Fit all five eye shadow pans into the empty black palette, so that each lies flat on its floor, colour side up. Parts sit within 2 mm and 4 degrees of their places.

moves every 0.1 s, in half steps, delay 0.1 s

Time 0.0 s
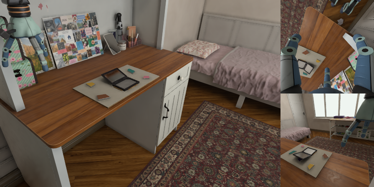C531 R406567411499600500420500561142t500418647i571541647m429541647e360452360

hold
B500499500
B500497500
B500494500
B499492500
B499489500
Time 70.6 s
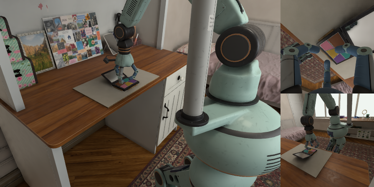C531 R484612476501600499526500597044t500470632i526515633m474515633e525480446

R506426544
R503444535500500500500
R502470520
R503486509
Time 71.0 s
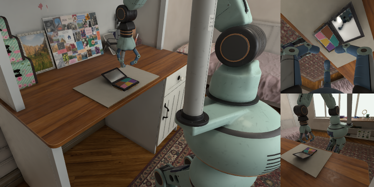C531 R485595485500600500526500597044t500470632i526515633m474515633e533472444

R501498501
hold
hold
hold
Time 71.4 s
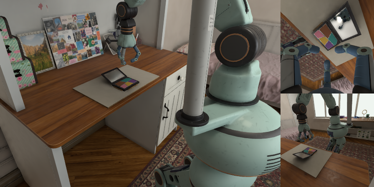C531 R486594485500600500526500597044t500470632i526515633m474515633e533472444

hold
hold
hold
hold
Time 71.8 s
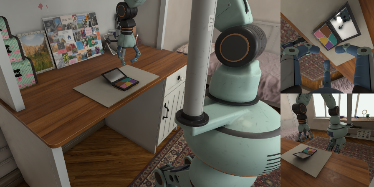C531 R486594485500600500526500597044t500470632i526515633m474515633e533472444

hold
hold
hold
hold
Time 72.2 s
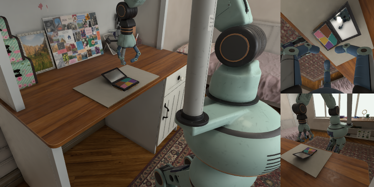C531 R486594485500600500526500597044t500470632i526515633m474515633e533472444

done
